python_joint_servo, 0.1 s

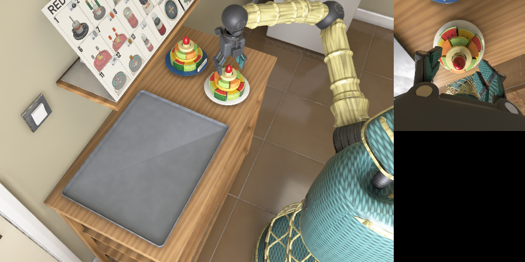R joints 137 70 72 113 -66 -108 -80, 567 -410 999, -1 -1 -100, -83 -56 1, 79. Torso joints 379. Camera 481 570 2036, 11 -53 -84, -97 -22 1
arm.servo_j([2.385, 1.225, 1.254, 1.976, -1.146, -1.893, -1.397])
arm.gripper.move(0.079)
torso.move(0.379)

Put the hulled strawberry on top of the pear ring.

arm.servo_j([2.425, 1.205, 1.238, 1.950, -1.122, -1.910, -1.403])
